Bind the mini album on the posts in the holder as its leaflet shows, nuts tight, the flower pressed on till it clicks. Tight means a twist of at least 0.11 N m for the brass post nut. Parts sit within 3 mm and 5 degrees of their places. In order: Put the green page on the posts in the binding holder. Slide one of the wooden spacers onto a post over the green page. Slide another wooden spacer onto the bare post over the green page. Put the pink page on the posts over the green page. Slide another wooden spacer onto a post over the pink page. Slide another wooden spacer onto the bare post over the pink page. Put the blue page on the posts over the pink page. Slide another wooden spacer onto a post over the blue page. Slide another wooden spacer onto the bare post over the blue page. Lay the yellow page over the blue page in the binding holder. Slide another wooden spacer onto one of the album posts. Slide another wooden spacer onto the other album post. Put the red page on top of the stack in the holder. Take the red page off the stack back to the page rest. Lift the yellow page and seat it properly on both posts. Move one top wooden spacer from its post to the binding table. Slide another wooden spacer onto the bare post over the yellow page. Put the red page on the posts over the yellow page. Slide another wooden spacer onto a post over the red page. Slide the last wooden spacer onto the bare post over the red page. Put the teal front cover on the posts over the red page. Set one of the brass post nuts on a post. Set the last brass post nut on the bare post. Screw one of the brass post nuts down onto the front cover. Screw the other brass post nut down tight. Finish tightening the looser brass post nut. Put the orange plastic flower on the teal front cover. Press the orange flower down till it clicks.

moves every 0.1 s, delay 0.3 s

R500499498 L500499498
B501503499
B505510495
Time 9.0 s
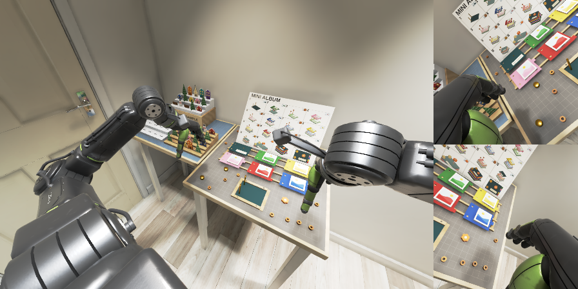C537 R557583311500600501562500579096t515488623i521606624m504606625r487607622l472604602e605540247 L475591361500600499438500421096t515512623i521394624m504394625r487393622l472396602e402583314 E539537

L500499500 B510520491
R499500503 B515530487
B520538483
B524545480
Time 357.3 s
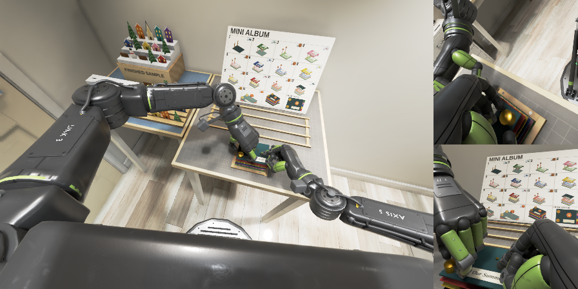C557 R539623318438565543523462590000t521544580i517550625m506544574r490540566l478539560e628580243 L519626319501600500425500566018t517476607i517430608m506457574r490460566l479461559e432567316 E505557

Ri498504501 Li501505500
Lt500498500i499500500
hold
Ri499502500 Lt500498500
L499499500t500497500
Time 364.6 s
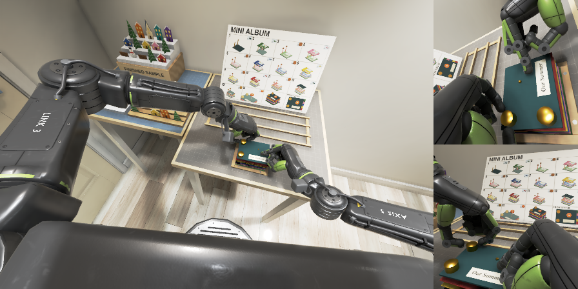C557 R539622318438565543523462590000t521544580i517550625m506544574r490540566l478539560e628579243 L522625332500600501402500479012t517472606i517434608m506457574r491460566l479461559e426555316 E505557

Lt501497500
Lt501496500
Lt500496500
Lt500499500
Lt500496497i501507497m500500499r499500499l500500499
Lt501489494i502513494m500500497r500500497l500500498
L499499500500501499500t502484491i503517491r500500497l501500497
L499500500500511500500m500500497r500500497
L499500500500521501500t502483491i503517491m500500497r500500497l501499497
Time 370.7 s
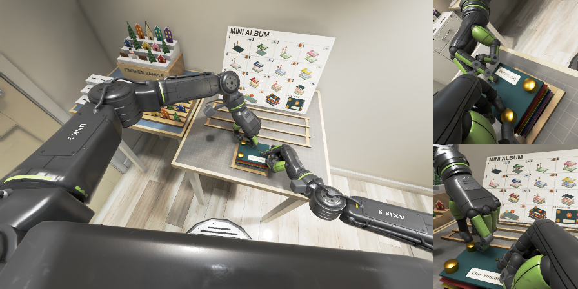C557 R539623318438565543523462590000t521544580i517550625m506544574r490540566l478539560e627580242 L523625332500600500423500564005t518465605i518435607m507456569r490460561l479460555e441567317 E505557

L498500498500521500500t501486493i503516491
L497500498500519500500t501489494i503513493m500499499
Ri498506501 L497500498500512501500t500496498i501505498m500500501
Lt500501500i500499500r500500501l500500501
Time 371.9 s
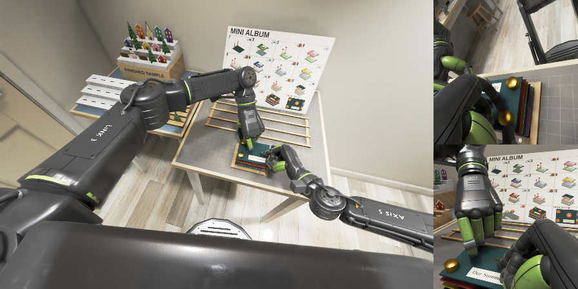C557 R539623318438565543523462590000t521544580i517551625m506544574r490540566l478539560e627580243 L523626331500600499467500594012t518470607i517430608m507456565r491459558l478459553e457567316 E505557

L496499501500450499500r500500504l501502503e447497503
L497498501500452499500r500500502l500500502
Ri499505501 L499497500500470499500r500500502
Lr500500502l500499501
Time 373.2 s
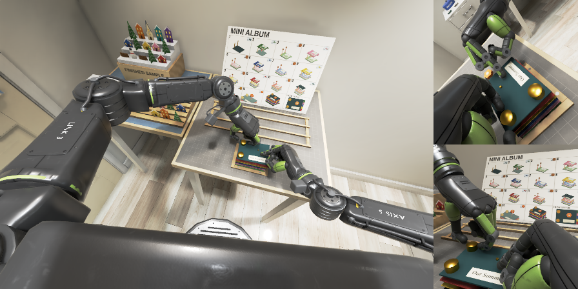C557 R539623318438565543523462590000t521544580i517550625m506544574r490540566l478539560e628580243 L523626332500600500410500543018t517476606i517430608m507457574r490459566l478461560e434565317 E505557

hold
Lt500498500
Lt500497500
Lt500497500
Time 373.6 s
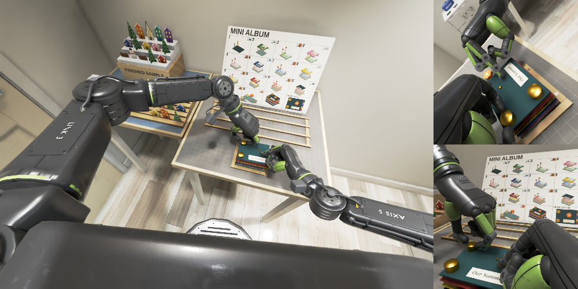C557 R539623318438565543523462590000t521544580i517550625m506544574r490540566l478539560e628580243 L522625332500600500410500544011t517471606i518434608m507457574r490459566l478461560e434565317 E505557

Lt500497500
Ri499504500
Lt500498500
hold
Lt501500499i501505498
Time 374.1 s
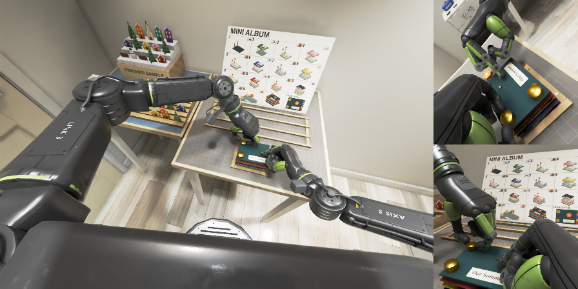C557 R539623318438565543523462590000t521544580i517550625m506544574r490540566l478539560e628580243 L522625332500600500410500544007t517467607i517434608m507457574r490459566l478461560e434565317 E505557

Lt501494496i502510495m500500497r500500497l501499498
L499500500501501500500t501493496i502511495
L499500500501509500500t501492496i502510495m500500497r500500497l501500497
L499500499500517500500t501491495i502511495m500500497r500500497l500500498
L499500499499520500500t501489494i502513493m500500497r500500497l500500498
L499500498500521500500t501488493i503515492m500500497r500500497l500500498
Ri498505501 L498500498500521500500t500486493i503517491m500500497r500500497l501499498e522500501
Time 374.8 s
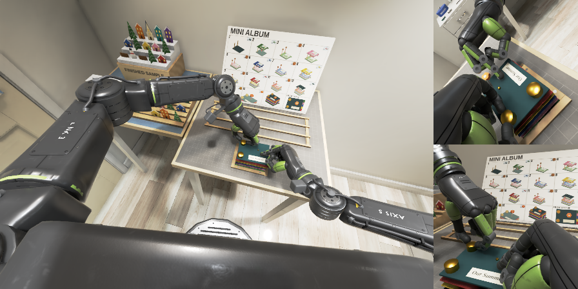C557 R539623318438565543523462590000t521544580i517550625m506544574r490540566l478539560e628580243 L522625332500600501413500549005t518466606i518435608m507457571r490459563l479460557e435565317 E505557

L498500497500521501500t500486492m500500497l500499498
L498500497500521501500t500485492i504519490m500500497r500499497l500499498
L497501497500521500500l500500498
L497501497500521500500i504519489m500499498l500499498
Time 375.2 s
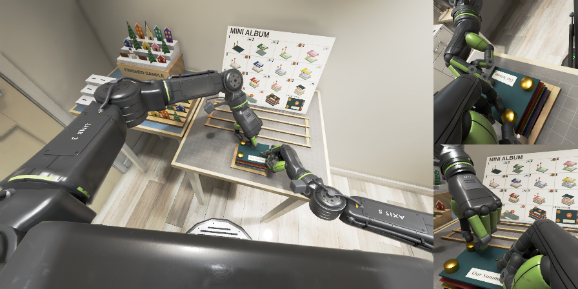C557 R539623318438565543523462590000t521544580i517550625m506544574r490540566l478539560e627580242 L523625332501600500434500575004t519465605i517435608m507457567r490460559l479460554e443567317 E505557

L497501497500520501500t500488494i503515492
L496501497500513501500t500496498i501505498m500500501l500500501
L496501498t500501500i500499500r500500501
Lt500504502i499497500
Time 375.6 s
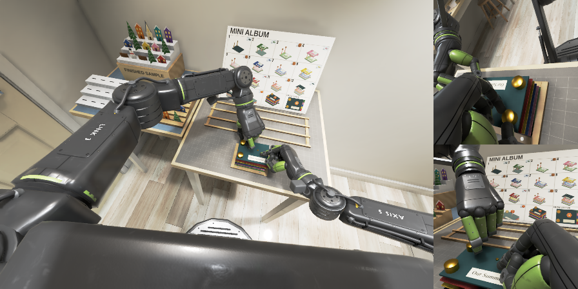C557 R538623318438565543523462590000t521544580i517550625m506544574r490540566l478539560e627580243 L523625331501600500460500592005t519465606i517436608m507456564r490459557l478459551e453567317 E505557

Lt501506502i499495500
hold
Lt500503499m500500501r500500501l500500501
Lt499503499i500500499m500501505r500502503l501501503
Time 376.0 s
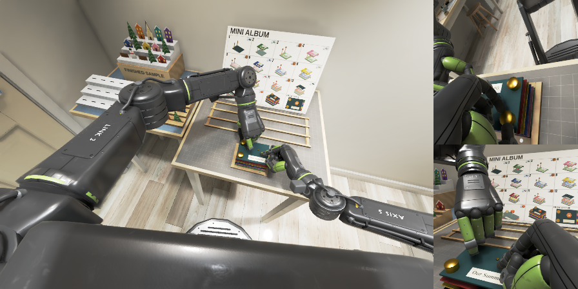C557 R539623318438565543523462590000t521544580i517551625m506544574r490540566l478539560e627580243 L523625331500600500467500594008t518468606i517433609m507456565r490459558l478459553e456567316 E505557

Lm500500506r500502503l500501504
Lt499502500m500500506r500500505l500500503
L499499499500497500500t499503500i500499500m500500504l500500503
L499499500500479500500m500500503r500499503e476497503
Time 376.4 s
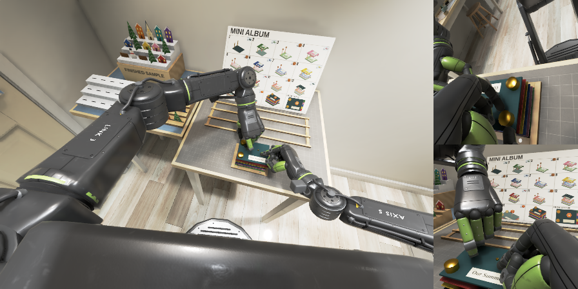C557 R539623318438565543523462590000t521544580i517550625m506544574r490540566l478539560e627580243 L523625331500600500467500594014t518472606i517431608m507457568r491460560l479460555e456567316 E505557

L498499501500459500500r500500502
L496499501500450499500r499500502l500501501
L497498500500452499500e451494499
L498498499500470499500r500500501
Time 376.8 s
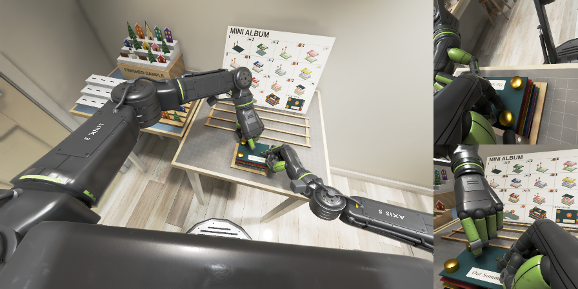C557 R539623318438565543523462590000t521544580i517550625m506544574r490540566l478539560e627580243 L523625331500600500454500589017t517475606i517430608m507457573r491460564l478460558e452566317 E505557

L500498499l501500501
L500499499500498499500
hold
hold
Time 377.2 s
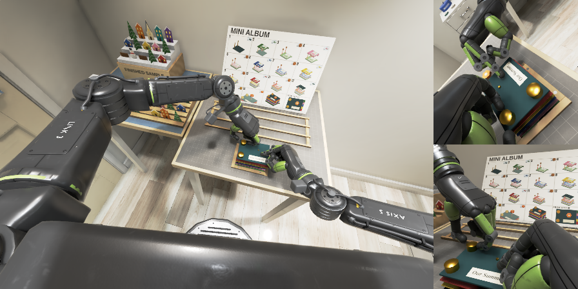C557 R539623318438565543523462590000t521544580i517551625m506544574r490540566l478539560e628580243 L522625332499600500410499544017t517476606i517430608m507457574r490460566l478461559e434565317 E505557

L499499500500511500500
L499500500500520500500t501495500i501505500
L500500499500515500500
Li500505500
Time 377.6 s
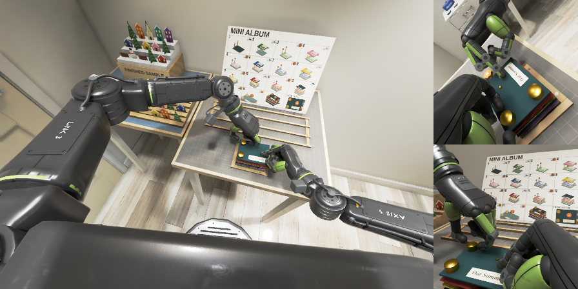C557 R539623318438565543523462590000t521544580i517550625m506544574r490540566l478539560e628580243 L522625332500600500411500545017t517476606i517430608m507457574r490460566l479461560e433565317 E505557

Lt500498500i500499500
Li500499500
Lt500499500
Lt500497500
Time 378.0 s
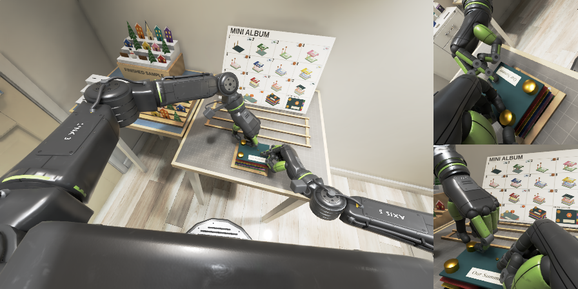C557 R539623318438565543523462590000t521544580i517550625m506544574r490540566l478539560e628580243 L522625331500600500420500560011t518471606i517434608m507457574r490460566l479461560e438567317 E505557

Lt500497500
Lt500497500
Ri499504500
hold
Lt500499500
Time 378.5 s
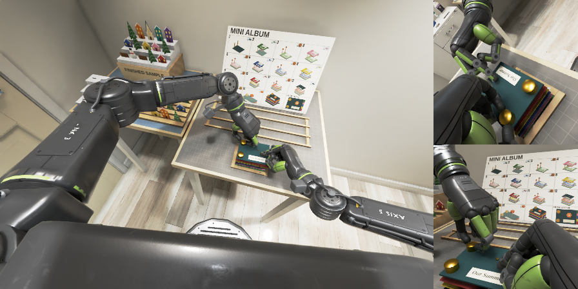C557 R539623318438565543523462590000t521544580i517550625m506544574r490540566l478539560e628580243 L522625332500600500420500560008t518468606i517433608m507457574r490460566l479461560e438566317 E505557

Lt500501499i500503499
Lt500495497i501509496m500500498r500500497l500500498
L499499500500501500500m500500497l500500497
L499499500500508500500t501494497i502508496m500500497r500500497
L499499499500516500500t501493497i502510496m500500497r500500497l501500497
L499499499500519500500t501492496i502512495m500500497r500500497
Ri499505501 L499499499500519500500t500490494i502513493m500500497r500500497l501499498e521498500
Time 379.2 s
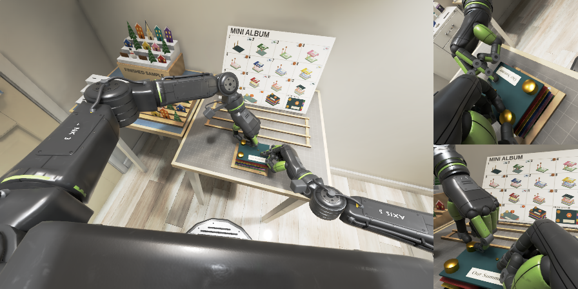C557 R539623318438565543523462590000t521544580i517550625m506544574r490540566l478539560e628580243 L522625332500600500420500560005t518466605i517435607m507457572r490460564l479461558e438566317 E505557

L499500499500520500500t500488493i503515492m500500497r500500497l500500498
L499500498500520500500t500486492i503516491m500500497l500500498
L498500498500519500500m500500497r499499497l500500498
L498500498500518500500t500488494i503514493r500499499
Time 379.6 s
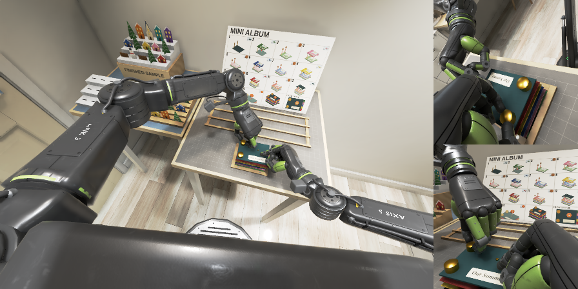C557 R539623318438565543523462590000t521544580i517550625m506544574r490540566l478539560e627580243 L523625332500600500436500577005t519465605i517435608m507457569r491460561l479461555e446567317 E505557

L498500498500512501500t500496498i501505498m500500501r500500501l500500501
Lt500501500i500499500m500500502
L497500498500501500500t500504502i500497500
Lt500505501i499496500
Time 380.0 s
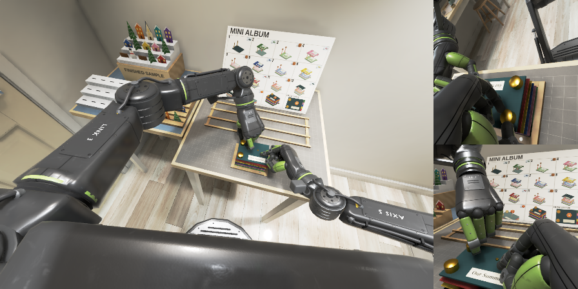C557 R539623318438565543523462590000t521544580i517550625m506544574r490540566l478539560e627580243 L523625331501600500463500593005t519465605i517435608m507457565r490459558l479460552e455567316 E505557

hold
Lt500504500i500499500m500500502r500500501l500500501
Lt499504500i500501500m500500505r500500503l500500503
L500499500500496500500t498505501i500499500m500500506r500500504
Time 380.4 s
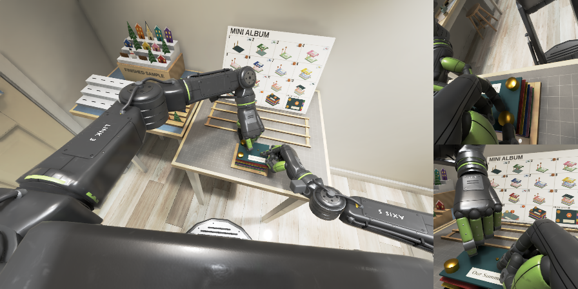C557 R539623318438565543523462590000t521544580i517550625m506544574r490540566l478539560e627580243 L523625331500600500467500595009t519468606i517432608m507457566r491460559l479460554e456567316 E505557

L499499501501478500500t498504500r500500504l500500503e475499503
L498499501501459500500m500500503r499500503
L496499501500450499500l500500502e448497503
L497498500500452498500r500500502e452492500
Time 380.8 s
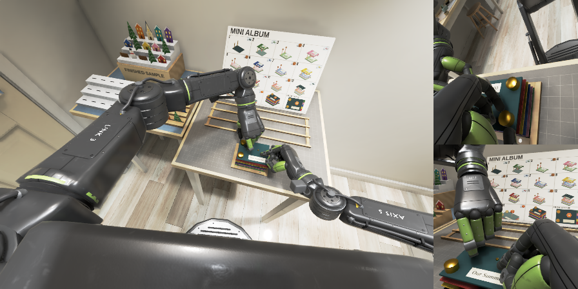C557 R539623318438565543523462590000t521544580i517550625m506544574r490540566l478539560e627580243 L523625331500600500465500594015t518474606i517431608m507457571r491460562l478460556e456567316 E505557

L498497499500470498500
hold
Ll501501501
L500500499499500500500
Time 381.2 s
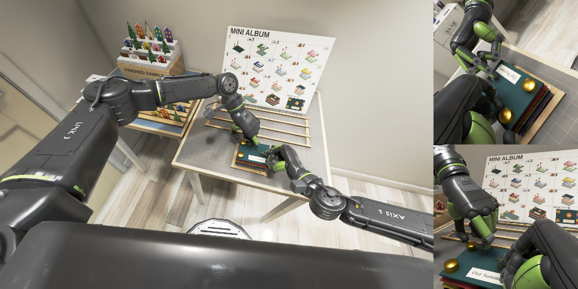C557 R539623318438565543523462590000t521544580i517550625m506544574r490540566l478539560e628580242 L522626332499600501414499552018t517476606i517430608m507457574r490460565l478460559e436565317 E505557

hold
hold
L499498500501499500500
hold
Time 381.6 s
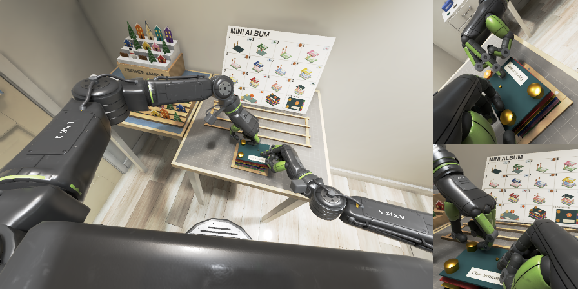C557 R539623318438565543523462590000t521544580i517550625m506544574r490540566l478539560e628580243 L522625332500600500410500544018t517476606i517430608m507457574r490460566l479461560e434565317 E505557

hold
hold
Lt501495500i501505500
hold
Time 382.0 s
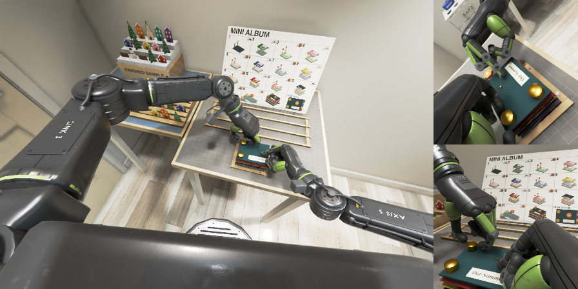C557 R539623318438565543523462590000t521544580i517550625m506544574r490540566l478539560e628580243 L522625332500600500410500543018t517476606i517430608m507457574r490460566l479461560e434564317 E505557

Li500505500
Li500505500
Lt500499500i500500499
Lt500498500i500499499
Lt500497500
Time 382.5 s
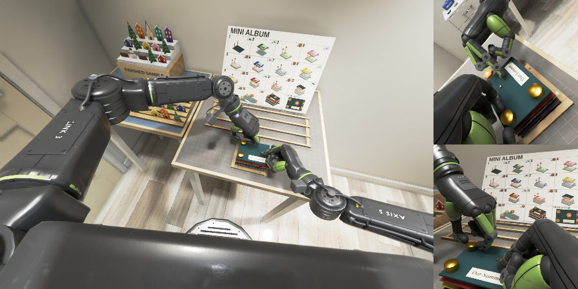C557 R539623318438565543523462590000t521544580i517550625m506544574r490540566l478539560e628580243 L522625332500600500410500543011t518472606i518434608m507457574r490460566l479461560e434564317 E505557

Lt500497500
Ri498505501 Lt500497500
hold
Lt500498500
Ri498506501
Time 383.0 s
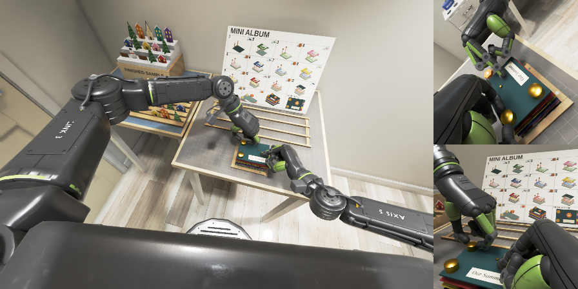C557 R539623318438565543523462590000t521544580i517550625m506544574r490540566l478539560e628580243 L522625332500600500410500543007t518467606i517434607m507457574r490460566l479461560e434564317 E505557

Lt500501499i500503499
Lt501494496i502509496m500500498r500500498l500499498
Lt502487492i503515493m500500497r500500497l500500497
Lt501491495i502510495m500500497l501500497
L499500499500505500500t501490495i502512495m500500497r500500497l501500497
L499500499500513500500m500500497r500500497
L499500498500518500500t500489495m500500497r500500497l500500498
Ri498505501 L500500498500521500500t500488494i503514493m500500497r500500497l500500498
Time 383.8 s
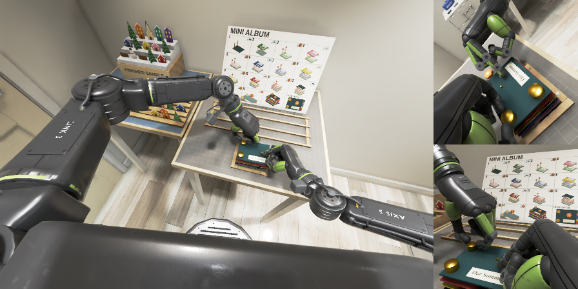C557 R539623318438565543523462590000t521544580i517551625m506544574r490540566l478539560e628580243 L522625332500600500410500544005t518466605i518435607m507457571r490460563l479461557e434564317 E505557

L500500498500521500500t500486493i503515492m500500497l500500498
L499501497500521500500i503516492m500500497r499499498l500499498
L498501497500521501500t500485492m500499498
L497501497500522501500i503516491m500499498r500499498l500499499e524497499
